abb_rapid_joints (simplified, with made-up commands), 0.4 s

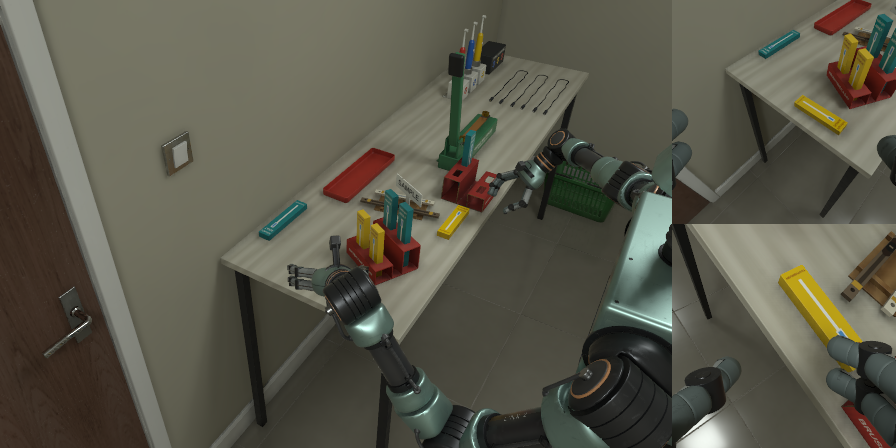R joints 20 62 36 98 -79 -24, 467 -670 123, 52 40 -76, 79 -55 25, 55, tips 0 -37 146, 12 36 147, -12 35 147. L joints 31 -2 115 36 -97 60, 599 82 357, 58 -61 -54, -75 -65 -8, 122, tips 0 70 145, 12 -69 147, -12 -69 147. Torso joints 801. Base. Camera 141 793 1130, 41 -67 -61, -85 -52 0
T_ROB_R: MoveAbsJ [20.0,61.7,36.3,98.2,-78.9,-23.7], v10, fine, tool0;
T_ROB_R: g_MoveTo 55.1;
T_ROB_R: Set_thumb [0.0,-36.6,145.6];
T_ROB_R: Set_index [11.5,35.6,147.0];
T_ROB_R: Set_middle [-11.5,35.4,146.6];
T_ROB_L: MoveAbsJ [30.8,-2.4,114.5,35.6,-97.1,59.7], v10, fine, tool0;
T_ROB_L: g_MoveTo 121.7;
T_ROB_L: Set_thumb [0.0,70.0,145.1];
T_ROB_L: Set_index [11.5,-68.8,146.6];
T_ROB_L: Set_middle [-11.5,-68.9,146.6];
Set_torso [801.2];
Set_base [0.0,0.0,0.0];

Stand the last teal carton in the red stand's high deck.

T_ROB_R: MoveAbsJ [20.9,61.3,35.7,97.2,-79.2,-23.7], v300, fine, tool0;
T_ROB_R: g_MoveTo 55.3;
T_ROB_R: Set_thumb [0.0,-36.9,145.6];
T_ROB_R: Set_index [11.5,36.0,147.1];
T_ROB_R: Set_middle [-11.5,35.8,146.7];
T_ROB_L: MoveAbsJ [30.9,-2.2,114.1,35.8,-96.9,59.7], v200, fine, tool0;
T_ROB_L: g_MoveTo 122.3;
T_ROB_L: Set_thumb [0.0,70.8,145.4];
T_ROB_L: Set_index [11.5,-68.7,146.7];
T_ROB_L: Set_middle [-11.5,-69.6,146.9];
Set_base [61.3,10.4,3.1];
